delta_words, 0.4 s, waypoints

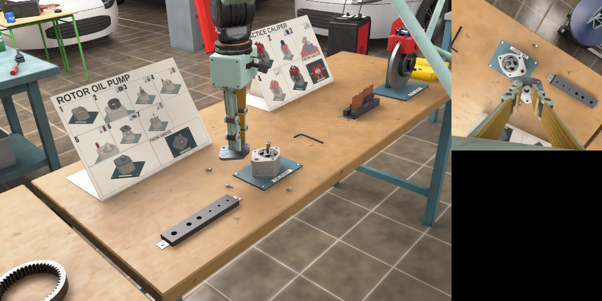R 0 519 1027, -1 100 0, -39 0 -92, 25. Base. Camera 644, -3 47 88, 100 6 0

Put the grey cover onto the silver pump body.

R right 77 up 22 away 33 tipright 1 close 25 B500500500
